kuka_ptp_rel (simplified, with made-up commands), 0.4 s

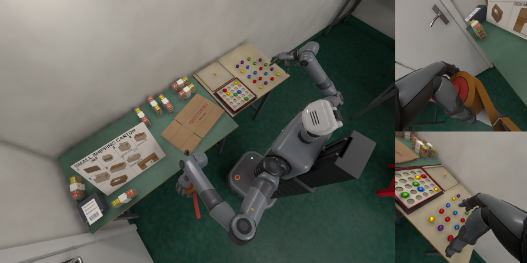R joints -23 56 50 135 74 -92 13, 383 -470 997, 0 0 -100, 100 0 0, 96, tips 17 -13 122, 29 106 123, 6 107 125, -18 107 121. L joints 88 119 -97 121 -112 91 -74, 371 483 906, -8 0 -100, -5 -100 1, 96, tips 17 11 122, 29 -107 122, 6 -108 125, -18 -105 121. Torso joints 565. Base. Camera 208 538 1968, 27 -29 -92, -76 -65 -2

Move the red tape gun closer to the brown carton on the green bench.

R: PTP_REL {A1 -0.04, A2 -0.08, A3 0.12, A4 0.05, A5 0.04, A6 -0.04, A7 -0.05}
L: PTP_REL {A1 -1.38, A2 -4.80, A3 1.21, A4 -6.28, A5 -1.90, A6 -9.58, A7 -12.77}
L: GRIP(86.4)
L: SET_index({index_x 0.1, index_y 0.9, index_z 0.1})
L: SET_middle({middle_x 0.0, middle_y 0.0, middle_z -0.9})
